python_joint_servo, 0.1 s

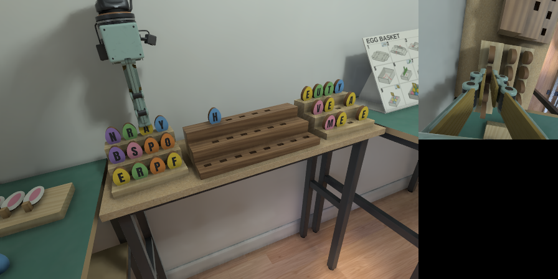R joints -15 56 65 0 59 101, 990 255 949, 0 0 -100, -100 -6 0, 10. Torso joints 143. Base. Camera 370 234 1144, 86 -24 -44, -32 -94 -11
arm.servo_j([-0.260, 0.985, 1.130, -0.003, 1.023, 1.771])
arm.gripper.move(0.010)
torso.move(0.143)
base.move(0.000, 0.000, 0.000)

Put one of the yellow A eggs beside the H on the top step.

arm.servo_j([-0.260, 0.965, 1.117, -0.003, 1.057, 1.771])
arm.gripper.move(0.000)
